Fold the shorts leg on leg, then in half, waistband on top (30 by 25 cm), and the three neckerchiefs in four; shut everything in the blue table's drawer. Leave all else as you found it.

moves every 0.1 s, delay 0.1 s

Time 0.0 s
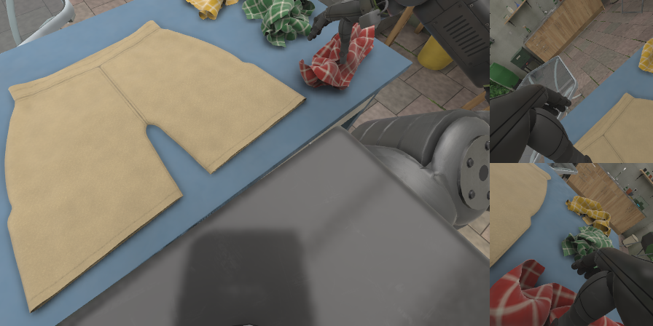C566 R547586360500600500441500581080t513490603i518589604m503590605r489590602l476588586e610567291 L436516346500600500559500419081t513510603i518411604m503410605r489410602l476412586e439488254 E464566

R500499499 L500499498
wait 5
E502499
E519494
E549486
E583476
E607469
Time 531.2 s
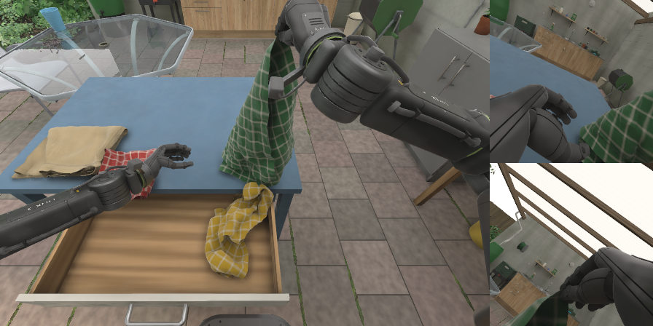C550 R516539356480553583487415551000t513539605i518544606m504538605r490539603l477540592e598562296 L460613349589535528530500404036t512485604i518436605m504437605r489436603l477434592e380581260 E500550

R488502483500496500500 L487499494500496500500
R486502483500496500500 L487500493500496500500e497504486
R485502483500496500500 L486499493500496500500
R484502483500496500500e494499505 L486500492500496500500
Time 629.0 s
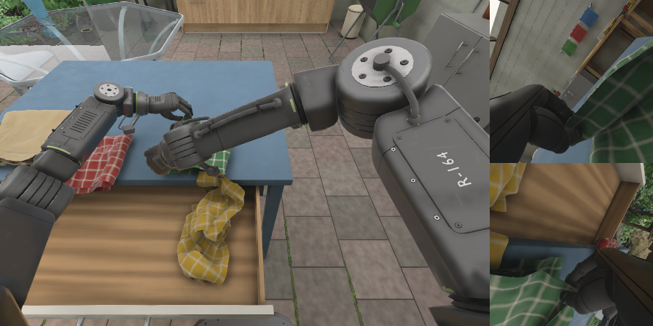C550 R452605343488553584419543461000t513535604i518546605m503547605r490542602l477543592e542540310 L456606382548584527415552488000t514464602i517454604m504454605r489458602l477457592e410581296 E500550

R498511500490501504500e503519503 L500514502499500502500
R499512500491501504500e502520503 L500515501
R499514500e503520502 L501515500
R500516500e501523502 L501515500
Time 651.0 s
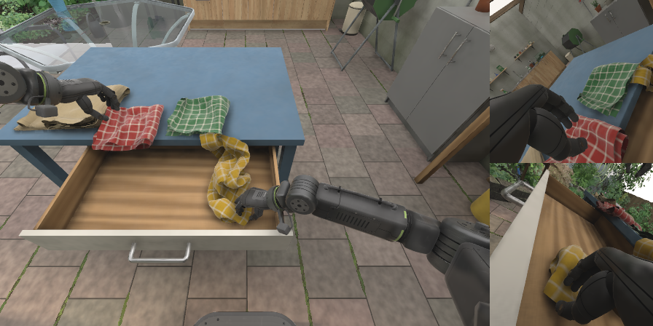C550 R501645321478598498411481542020t513523604i518555605m503556605r489554603l477556592e597597279 L416583361513597523452526416022t513478605i518443605m504444606r489443602l477441592e375549262 E500550

R499500499t500501500i500501500r500502499l500502500
R499500500i500501500r500502500
Rt500499500i500501500
hold
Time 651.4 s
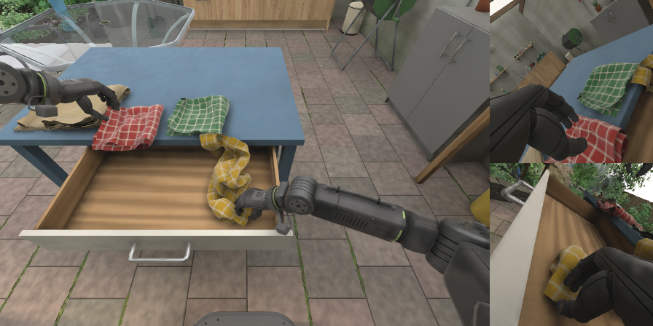C550 R501645321478598498411481543019t513523604i518556605m503555605r489556602l477557592e597597279 L416583361513597523452526416022t513478605i518443605m504444606r489443602l477441592e375549262 E500550

Rm500501500
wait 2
R501498499501500501500t500494500i500506500m500506500r500506500l500506500
R501496499502500503500t500488500i500511500m500511500r500511500l500510500
R501495500502500504500t500484500i500516500m500516500r500512500l500516500
R501495500502500504500t500483500i500517500m500517500r500515500l500516498
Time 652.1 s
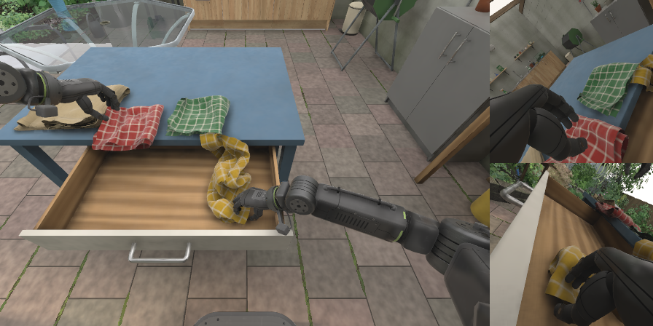C550 R501644321476597499412478542041t513512604i518567605m503567605r489566602l477569592e597597279 L416583361513597523452526416022t513478605i518443605m504444606r489443602l477441592e375549262 E500550

R501495501502499504500t500485500i500515500m500515500r500516500l500513497
R501496501503499504500t500490500l500508497
R501497501503499504500
R501498501503499504500
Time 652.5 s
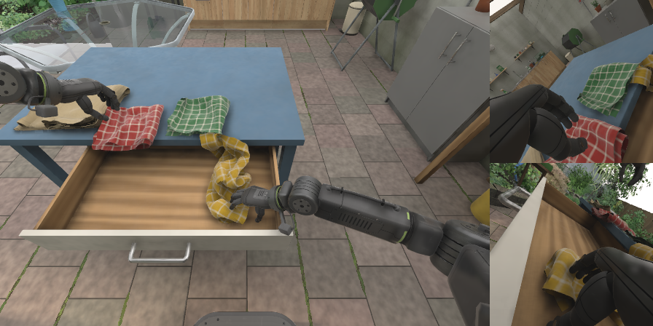C550 R501643322472596502413473541071t512497604i518581605m503581605r489581602l476582589e599597278 L416583361513597522452526416022t513478605i518443605m504444606r489443602l477441592e375549262 E500550

R500499502502500504500
R499500502501500504500
R497500502501500503500
R495501502501499502500
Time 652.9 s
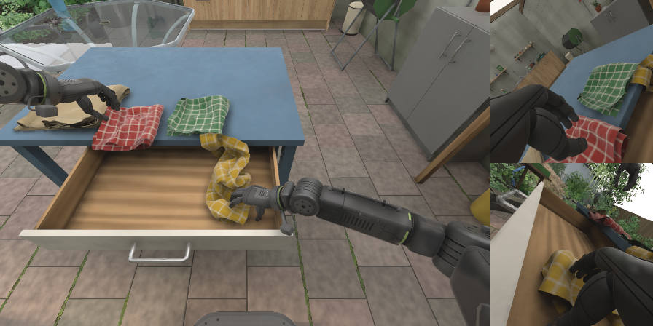C550 R500643323468595503414469540072t512497604i518581605m503581605r489582602l477582589e599597277 L416583361513597523452526416022t513478605i518443605m504444606r489443602l477441592e375549262 E500550

R494501503502499502500
R494502503
R496501502501500502500
hold
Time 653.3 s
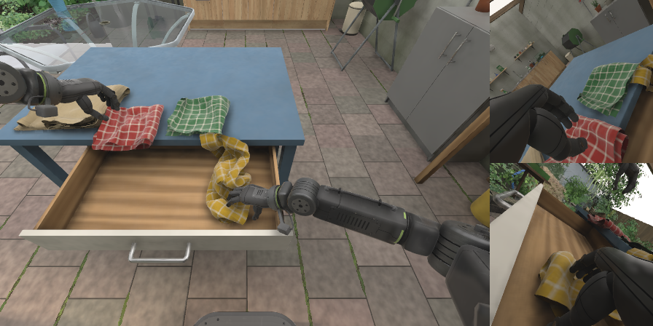C550 R498643324466594504414467539072t512497604i518581605m503581605r489582602l477582589e597598278 L416583361513597522452526416022t513478605i518443605m504444606r489443602l477441592e375549262 E500550

hold
hold
R496499499
R492499499
R488499498
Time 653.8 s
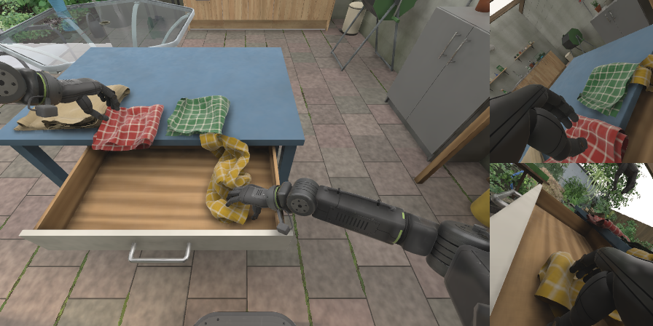C550 R497643324465594504414466539072t512497604i518581605m503581605r489582602l477582589e596599279 L416583361513597523452526416022t513478605i518443605m504444606r489443602l477441592e375549262 E500550

R486499498
R486499498
R488499499
R492499499
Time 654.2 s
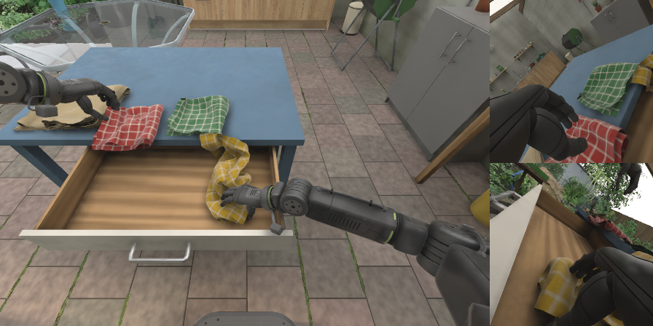C550 R493643324465594504414466539072t512497604i518581605m503581605r489582602l477582589e593601280 L416583361513597522452526416022t513478605i518443605m504444606r489443602l477441592e375549262 E500550

hold
hold
hold
R503499498t500503500i500498500m500497500r500498500l500498501
R505500496t500505500i500496500m500495500r500496500l500496502
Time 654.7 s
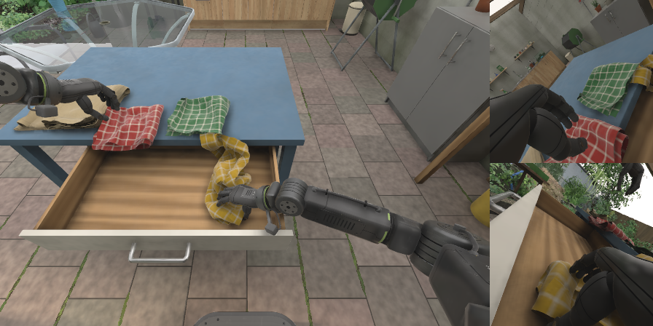C550 R491643324465594504414466539071t512497604i518581605m503581605r489582602l477582589e592601280 L416583361513597523452526416022t513478605i518443605m504444606r489443602l477441592e375549262 E500550

R507500495t500505500i500496500m500495500r500496500
R507500495t500505500i500496500m500495500r500496500l500496502
R507500496t500505500i500496500m500495500r500496500l500495501
R506500496t500505500i500496500m500495500r500496500
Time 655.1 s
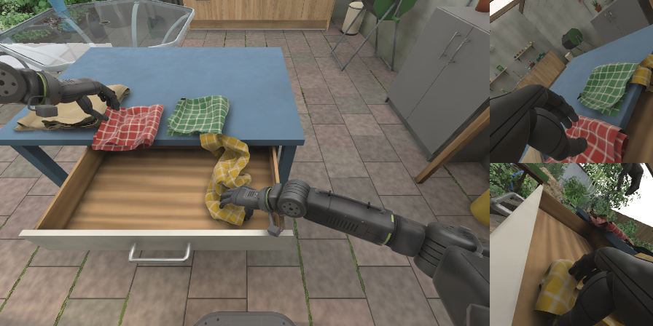C550 R493643323465594504414466539059t513503605i518576605m503575605r489577602l476577591e594601278 L416583361513597523452526416022t513478605i518443605m504444606r489443602l477441592e375549262 E500550

R506500497500500499500t500504500i500496500m500495500r500496500l500494500
R505499497499500498500t500504500i500495500m500495500r500495500l500494500
R505499498t500504500i500495500m500495500r500495500l500494500
R504499498499500498500t500504500i500495500m500495500r500495500l500494500
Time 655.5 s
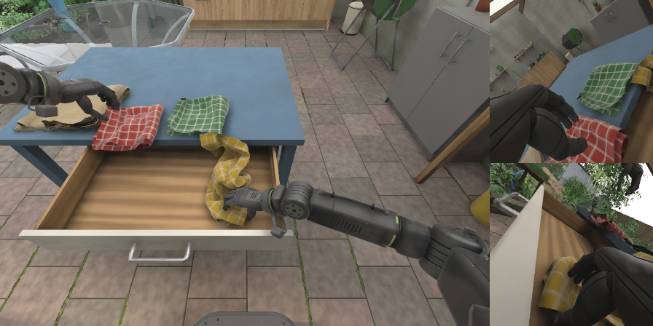C550 R495644322466594504414468539048t513509605i518570605m503569605r489571602l477569591e595600278 L416583361513597523452526416022t513478605i518443605m504444606r489443602l477441592e375549262 E500550

R504499498499501498500t500504500i500495500m500495500r500495500l500494500
R504499498499501497500t500504500i500495500m500495500r500495500l500494500
R504499498498501497500t500504500i500495500m500495500r500495500l500494500
R504499498498500497500t500504500i500495500m500495500r500495500l500494500
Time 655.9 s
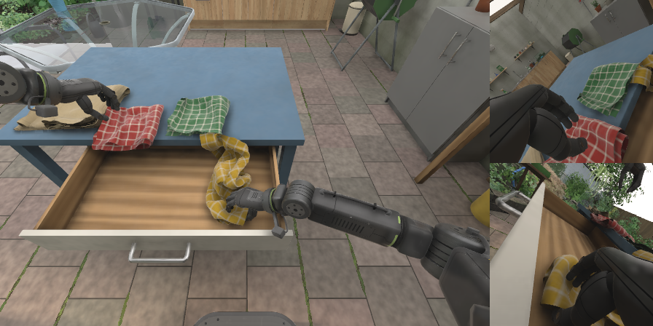C550 R496643322469595503413470540037t513513605i518564605m503562605r489565602l476561591e596600278 L416583361513597523452526416022t513478605i518443605m504444606r489443602l477441592e375549262 E500550

R503499498t500504500i500494500m500495500r500494500l500495500
R503499498499500498500t500505500i500494500m500495500r500494500l501495500
R503499498499501497500t500505500i500494500m500495500r500494500l501495500
R503499498499501497500t500505500i500494500m500495500r500494500l500495500
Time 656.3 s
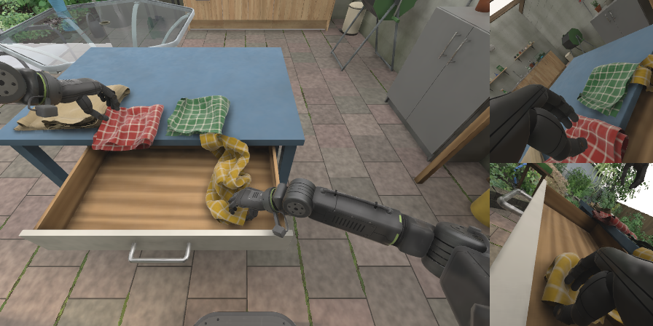C550 R497643321472596501413474541025t513518605i518557606m503556605r489557602l477555592e596599278 L416583361513597522452526416022t513478605i518443605m504444606r489443602l477441592e375549262 E500550

R503499498499500497500t500505500i500494500m500495500r500494500l500496500
R502499499499500498500t500505500i500494500m500495500r500494500l500496500
R502499499498500498500t500505500i500494500m500495500r500494500l500495500
R502499499498501498500t500505500i500494500m500495500r500494500l500495500
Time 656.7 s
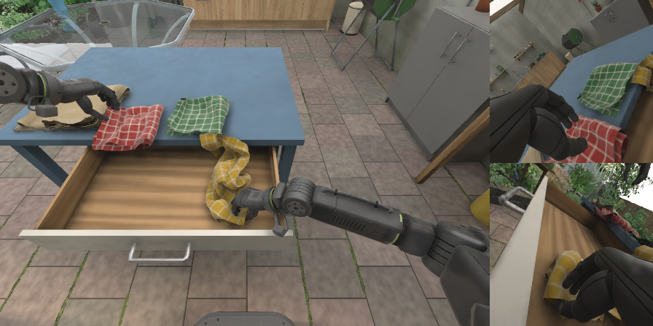C550 R498643321475597500412477542013t513524605i518550606m503550605r489550603l477549592e596599279 L416583361513597523452526416022t513478605i518443605m504444606r489443602l477441592e375549262 E500550

R501499499499501497500t500506500i500493500m500495500r500494500l500495500
R501498499499500497500t500506500i500493499m500495500r500494500l500495500
Rt500506500i500493498m500495500r500494499l500495500
Rt500506500m500494500r500495499
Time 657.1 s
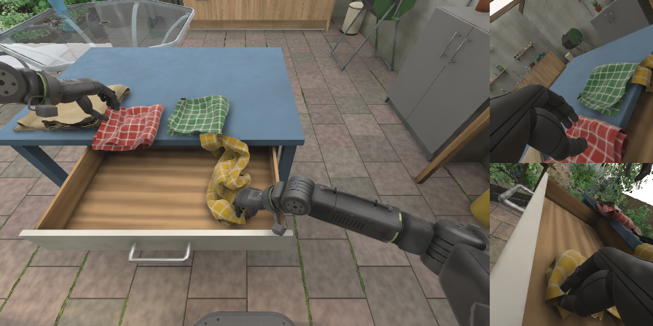C550 R498643321478597498412481543000t513531605i518543606m503544606r489542603l476542592e595599280 L416583361513597523452526416022t513478605i518443605m504444606r489443602l477441592e375549262 E500550

Rt500507499m500494499
Ri499498499m500498498
Rt501513496i499494498m501496498
Rt501518493i499490496m501494497
Rt502520493i499489496
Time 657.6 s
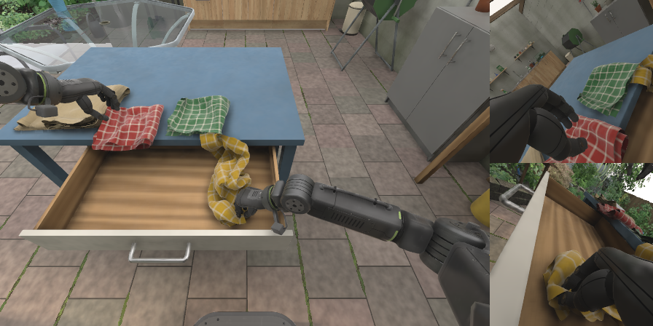C550 R498643321478598498411481542000t513532605i519542606m503542606r489538602l476540592e595598280 L416583361513597523452526416022t513478605i518443605m504444606r489443602l477441592e375549262 E500550

hold
Rt502519493
Rt502520492i498489495m501492496
hold
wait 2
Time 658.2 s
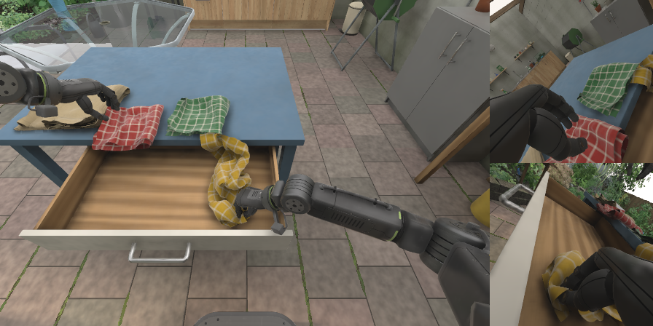C550 R498643321478598498411481542000t512533605i519542605m504542607r489538602l476540592e595598280 L416583361513597523452526416022t513478605i518443605m504444606r489443602l477441592e375549262 E500550

hold
Ri497490496
hold
R501497499
R501490500
R501480500
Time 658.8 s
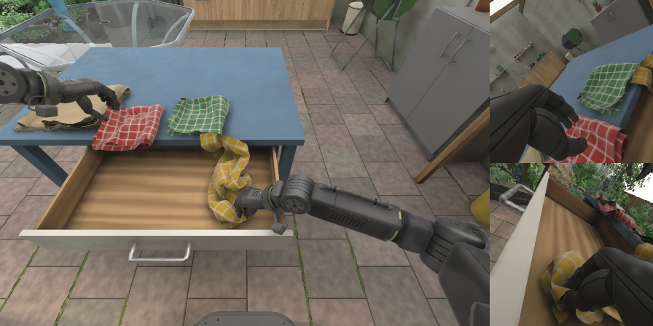C550 R498642321478598498411481542000t512533605i517542605m504542607r489538602l476540592e595598280 L416583361513597522452526416022t513478605i518443605m504444606r489443602l477441592e375549262 E500550

R502472501
R502466501
R503462502
R503460502501501501500
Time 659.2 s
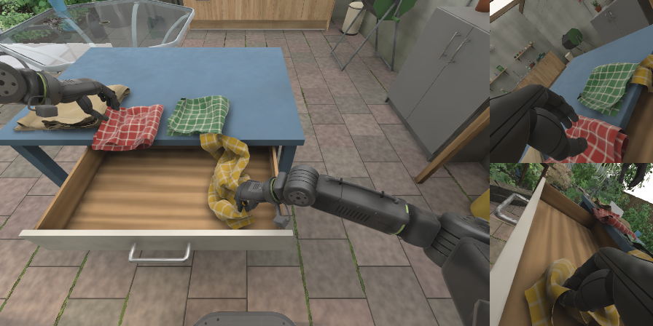C550 R499632321478598498411481543000t512533605i517542605m504542607r489538602l476540592e597595282 L416583361513597523452526416022t513478605i518443605m504444606r489443602l477441592e375549262 E500550

R505459503502503501500
R506459503504504500500
R508459504505505500500
R509459504506506500500
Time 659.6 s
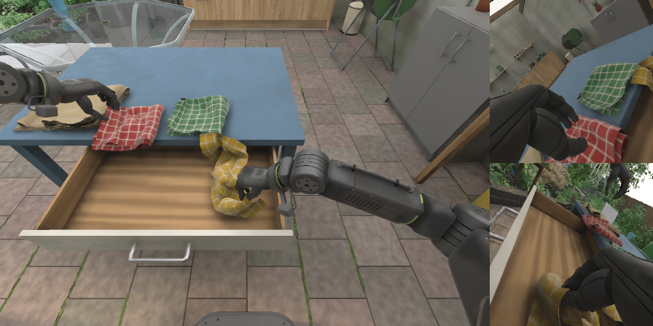C550 R500618323478598502413479545000t512533605i517542605m504542607r489538602l476540592e599590284 L416583361513597523452526416022t513478605i518443605m504444606r489443602l477441592e375549262 E500550

R511460506506507501500
R512460506506507501500
R513461506506507501500e510482502
R513461506506506502500
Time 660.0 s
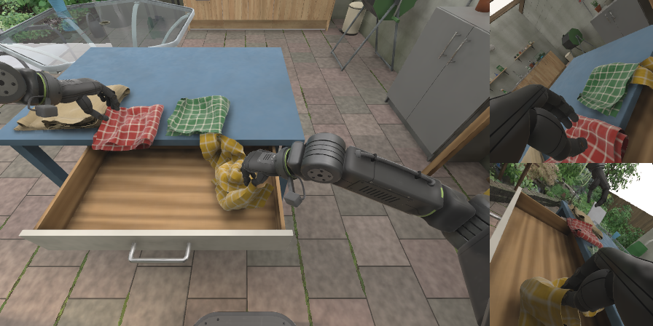C550 R504605325478597511417475550000t512533605i517542605m504542607r489538602l476540592e602585284 L416583361513597523452526416022t513478605i518443605m504444606r489443602l477441592e375549262 E500550

R515462506505507503500
R515463505505507505500
R515464505504507505500
R515466505504506505500
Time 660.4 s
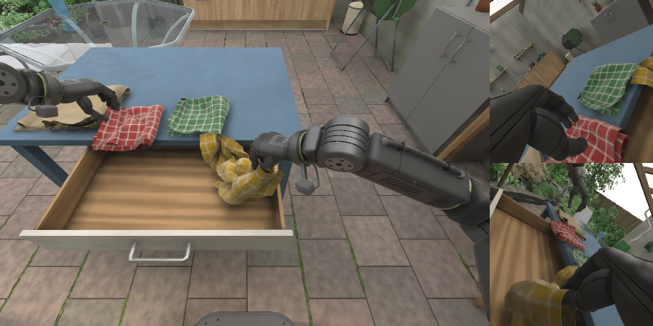C550 R508593328475595518423469555000t512532605i517542605m504542607r489538602l476540592e606580283 L416584361513597522452526416022t513478605i518443605m504444606r489443602l477441592e375549262 E500550

R515468505504506505500i499490496
R515470504504506505500
R515473504504506505500
R513475503503505504500
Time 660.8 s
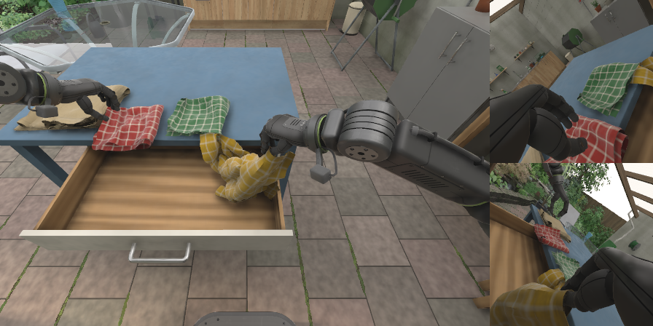C550 R513583330471593524429462559000t512532605i516542605m504542607r489538602l476540592e609576281 L416584361513597522452526416022t513478605i518443605m504444606r489443602l477441592e375549262 E500550

R512479503503504504500
R510483502502503503500
R507489501
R504494500501501501500
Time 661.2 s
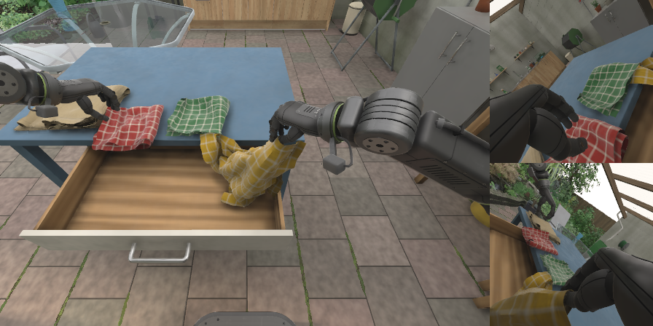C550 R516577331469591528432458561000t512532605i516541605m504542607r489538602l476540592e611574280 L416584361513597522452526416022t513478605i518443605m504444606r489443602l477441592e375549262 E500550

hold
hold
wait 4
R500496499e500496501 L500496499e500497501
R500489499e500488501 L500488499e500490501
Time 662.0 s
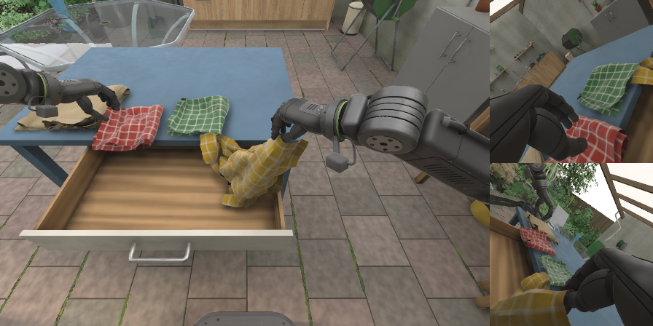C550 R517576331469591528433458561000t512532605i516541605m504542607r489538602l476540592e612574279 L416583361513597522452526416022t513478605i518443605m504444606r489443602l477441592e375549262 E500550

R500479499e500480501 L500479499e500481501
R501472499e499474501 L501471499e500474501
R501468499e499471502 L501467498e501471501
R501469499e499472502 L501469499e501473501
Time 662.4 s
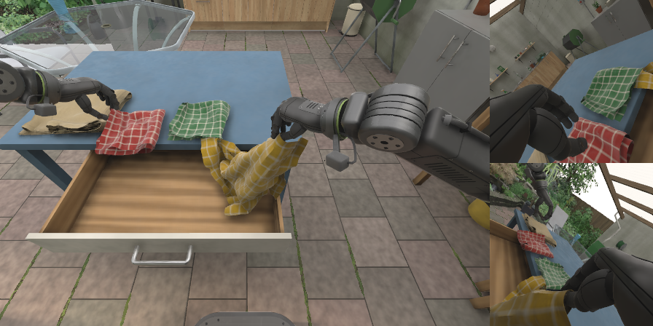C550 R517575331469591528433458561000t512532605i516541605m504542607r489538602l476540592e612573280 L416582361513597523452526416022t513478605i518443605m504444606r489443602l477441592e375549262 E500550

R501474499e499475501 L501474499e500475501
R501482499e500480498 L501483499e500479501
hold
hold
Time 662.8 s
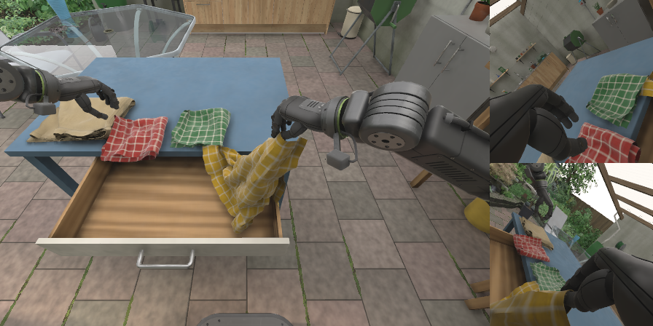C550 R517576331469591528433458561000t512532605i516541605m504542607r489538602l476540592e612573279 L416583361513597522452526416022t513478605i518443605m504444606r489443602l477441592e375549262 E500550

hold
R500500499
hold
hold
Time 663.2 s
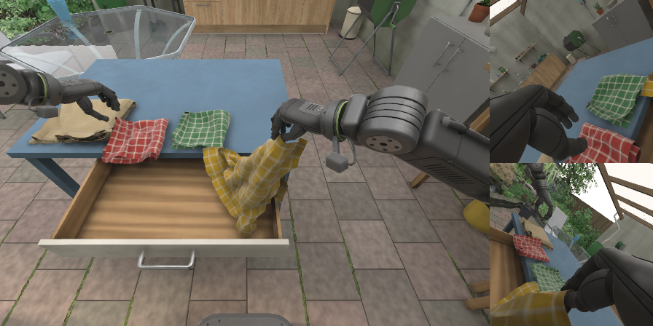C550 R517576331469591529433458561000t512532605i516541605m504542607r489538602l476540592e612574279 L416584361513597522452526416022t513478605i518443605m504444606r489443602l477441592e375549262 E500550

hold
hold
hold
hold
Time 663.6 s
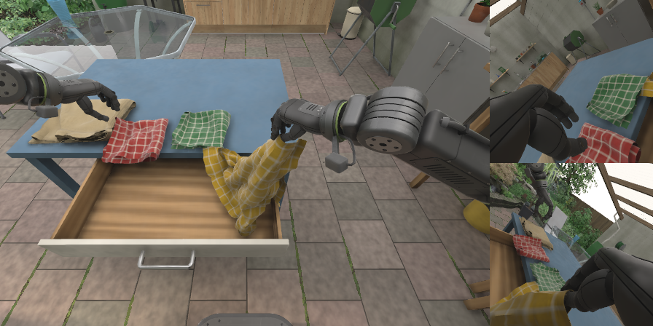C550 R517576331469591528433458561000t512532605i516541605m504542607r489538602l476540592e612574279 L416584361513597523452526416022t513478605i518443605m504444606r489443602l477441592e375549262 E500550

Lt500501500m500499500
R500496499501501501500 L504503496501501500500t500506500i500494500m500494500r500494500l500494500
R498492500502501502500 L508509494501503499500t500511500i500489500m500489500r500489500l500490500
R496488500503501503500 L512514490502504499500i500491500
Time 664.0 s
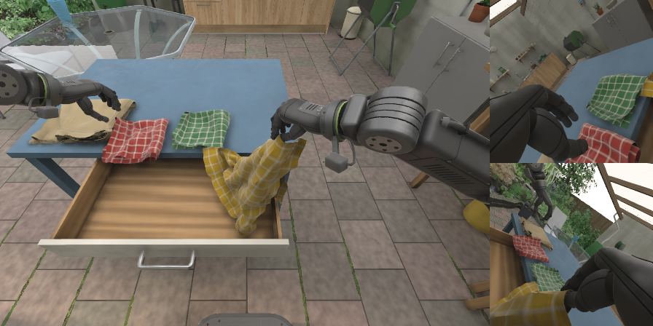C550 R516576331468590529434457561000t512532605i516541605m504542607r489538602l476540592e611574280 L417585361513596523451527417033t513483605i518437605m504438606r489437602l477435592e375550261 E500550

R495486501503501503500 L515518489502506498500l500495500
R495484501504501504500 L518521487503506498500
R494482501504501504500 L520524486503507497500
R494481501504501505500 L521526484503508498500
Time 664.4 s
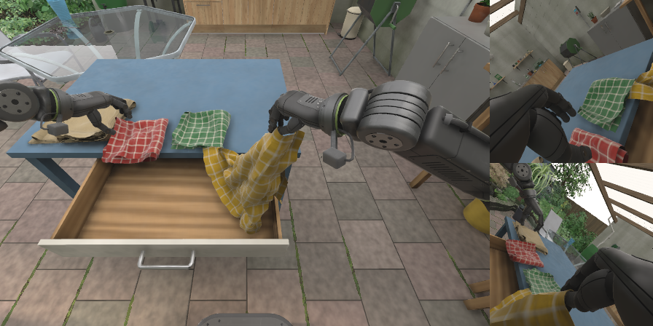C550 R514571332465588533436452560000t512532605i516541605m504542607r489538602l476540592e610574281 L422592357517595525446530421044t513489605i518433605m504433606r489432602l477430592e374552260 E500550

R493480502505501505500 L522526484503508497500
R493479502505501506500 L523528483503508497500
R493479502505501506500 L523528483503508497500
R493479502505501506500 L523529483503509497500
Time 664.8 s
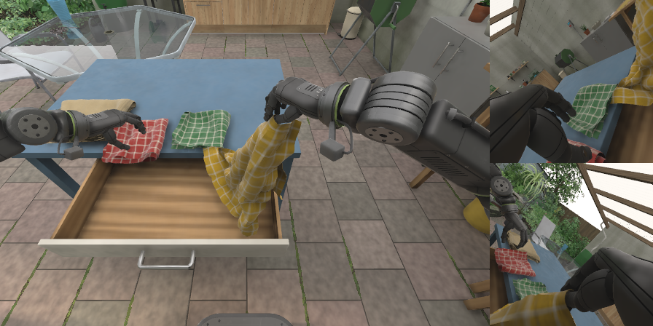C550 R512564333460584538440445558000t512532605i516541605m504542607r489538602l476540592e608573284 L429601352522594526440534428044t513489605i518433605m504432606r489432602l477430592e374555258 E500550

R492479502505501505500 L523528483503509497500
R493480502505502505500 L522527484503508498500
R493480502505502505500 L522526484503508498500
R494482501505501505500 L520524485503507498500
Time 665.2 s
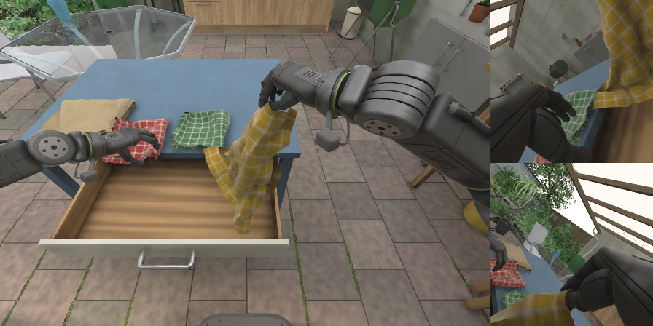C550 R509557334456579543444439556000t512532605i516541605m504541607r489538602l476540592e605573287 L437610347528592527434539435044t513489605i518433605m504432606r489432602l477430592e374558259 E500550

R494484501504501504500 L519522486502507498500
R495486501503501503500 L516519488502506498500
R496488501503501503500 L513515490502505498500
R498492500 L509510494
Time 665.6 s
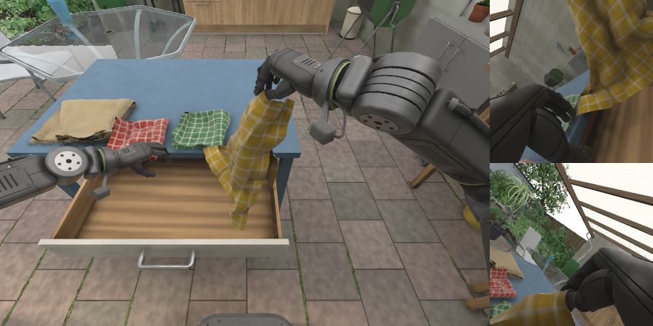C550 R507552335454575547447434554000t512532605i516541605m504541607r489538602l476540592e603573289 L442617343532591527431542441044t513489605i518433605m504432606r489432602l477430592e375562259 E500550

hold
hold
L501499499
hold
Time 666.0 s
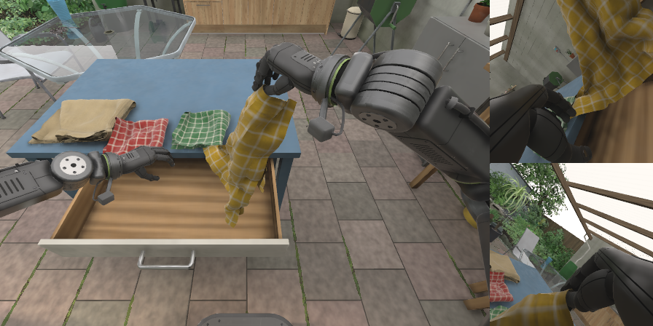C550 R506551335453574548448433553000t512532605i516541605m504541607r489538602l476540592e603573289 L444619342533590527430543442044t513489605i518433605m504432606r489432602l477430592e375563260 E500550

hold
hold
hold
hold
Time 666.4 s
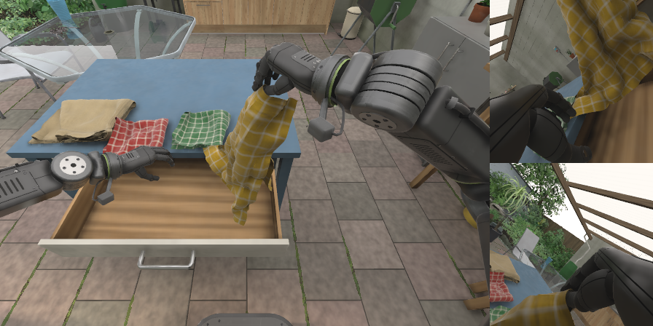C550 R506551335453574548448433553000t512532605i516541605m504541607r489538602l476540592e603573289 L444619342533590527430543442044t513489605i518433605m504432606r489432602l477430592e375563260 E500550

hold
hold
hold
hold
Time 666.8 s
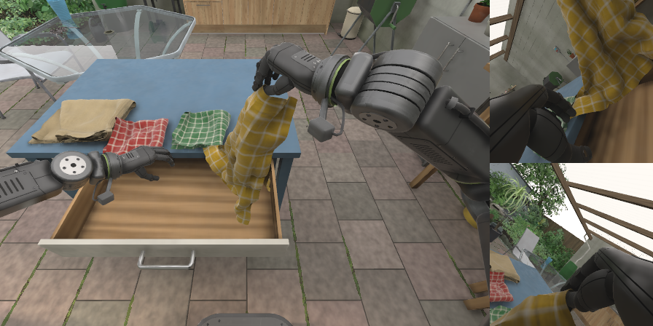C550 R506551335453574548448433553000t512532605i516541605m504541607r489538602l476540592e603573289 L444619342533590527430543442044t513489605i518433605m504432606r489432602l477430592e375563260 E500550

hold
hold
hold
hold
